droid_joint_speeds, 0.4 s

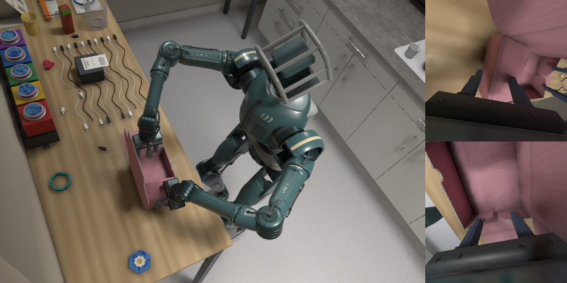R joints 99 26 -111 85 -80 74 -30, 505 -116 80, -1 -1 -100, 100 -5 0, 61. L joints 96 37 -111 95 -79 48 51, 510 93 76, 15 -40 -90, -6 -92 40, 58. Torso joints 417. Base. Camera 801 602 1415, -36 -42 -83, -89 43 17

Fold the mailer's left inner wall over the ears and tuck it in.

[0.00, 0.00, 0.00, 0.00, 0.00, 0.00, 0.00, 0.42, 0.20, -0.44, -0.29, -0.02, -0.52, 0.28, 0.62, 0.47, -0.003, 0.000, 0.000, 0.000]
